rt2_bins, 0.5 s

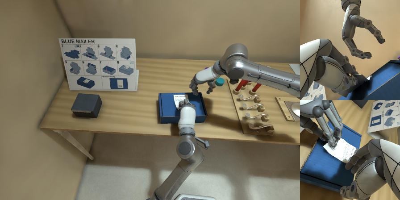R 648 96 140, 3 -19 -98, 9 98 -18, 39, tips 14 23 135, 25 78 135, 6 78 135, -12 79 132. L 575 176 113, 82 8 -57, -58 3 -82, 0, tips 17 -43 134, 26 -54 136, 6 -54 136, -11 -49 130. Base. Camera 139 299 743, 58 7 -81, 10 -99 -1

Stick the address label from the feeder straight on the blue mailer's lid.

0 136 183 107 168 125 155 160 128 128 128 128 128 128 128 128 128 128 128 128 124 128 121 128 128 130 255 128 128 128 128 128 128 128 128 128 128 128 128 128 128 128
